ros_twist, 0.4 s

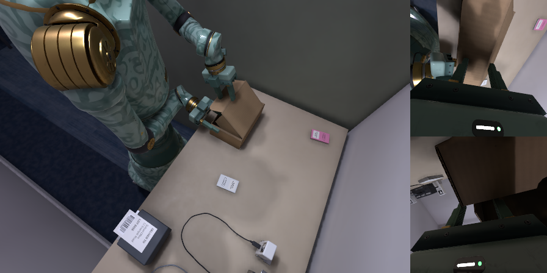R 339 -125 94, 75 -65 -12, 66 75 7, 60. L 362 -53 173, 31 -24 -92, 73 -55 39, 46. Base. Camera 227 -551 765, 5 49 -87, 99 -10 1

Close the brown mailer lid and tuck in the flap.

right_twist: {linear: {x: -0.015, y: 0.013, z: 0.002}, angular: {x: 0.00, y: 0.00, z: 0.00}}
right_gripper: {position: 0.060}
left_twist: {linear: {x: 0.000, y: 0.000, z: 0.000}, angular: {x: 0.00, y: 0.00, z: 0.00}}
left_gripper: {position: 0.046}
cmd_vel: {linear: {x: 0.000, y: 0.000}, angular: {z: 0.000}}
